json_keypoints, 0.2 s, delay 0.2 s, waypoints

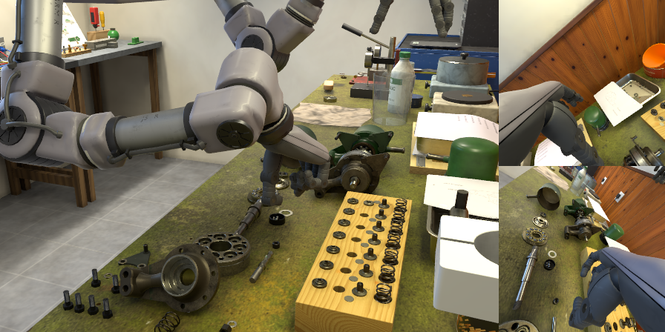R 423 -212 80, 1 -5 -100, 47 88 -4, 22, tips 16 21 109, 23 72 110, 5 44 74, -11 40 66, -27 38 59. L 549 72 321, 0 0 -100, -100 0 0, 96, tips 15 12 123, 26 -105 124, 5 -106 125, -16 -106 122, -40 -102 103. Base. Camera 620 -889 405, -34 87 -35, 93 37 0
{"right": {"points": [422.3, -206.4, 199.7, 413.3, -231.0, 80.7, 433.2, -193.6, 79.0], "thumb": [15.8, 20.5, 108.7], "index": [23.2, 72.1, 109.6], "middle": [5.0, 43.7, 73.8], "ring": [-11.3, 40.5, 65.5], "little": [-27.1, 37.9, 59.1]}, "left": {"points": [549.4, 72.0, 441.4, 491.4, 72.0, 321.4, 607.4, 72.1, 321.4], "thumb": [15.0, 12.0, 123.1], "index": [25.9, -105.4, 124.4], "middle": [5.0, -106.2, 125.3], "ring": [-16.1, -106.3, 121.7], "little": [-39.7, -102.0, 103.2]}, "base": [0.0, 0.0, 0.000]}

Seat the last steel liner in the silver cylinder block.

{"right": {"points": [457.3, -179.5, 198.1, 449.8, -203.2, 78.7, 466.1, -163.7, 77.5], "thumb": [15.9, 20.6, 108.8], "index": [22.8, 72.8, 109.8], "middle": [5.0, 43.2, 73.5], "ring": [-11.4, 40.4, 65.6], "little": [-27.2, 37.8, 59.2]}, "left": {"points": [549.5, 72.0, 441.8, 491.4, 71.9, 321.8, 607.4, 71.9, 321.7]}, "base": [0.0, 0.2, 0.000]}
